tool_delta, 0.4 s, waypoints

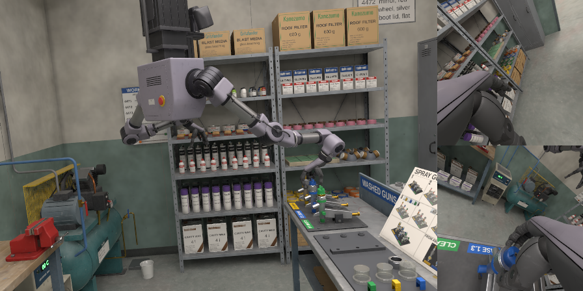R 412 441 1641, 0 100 0, -90 0 43, 47, tips 15 15 124, 23 78 126, 5 77 126, -11 40 66, -27 37 59. L -139 260 2147, 0 100 0, -76 0 -65, 96, tips 15 12 123, 26 -105 124, 5 -106 125, -16 -106 122, -40 -102 103. Base. Camera 583, -1 13 99, 100 8 0

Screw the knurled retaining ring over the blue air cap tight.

R500499500500500500491t500505500i499495500m500494500r500500499l500500500 L500500500 B500500500
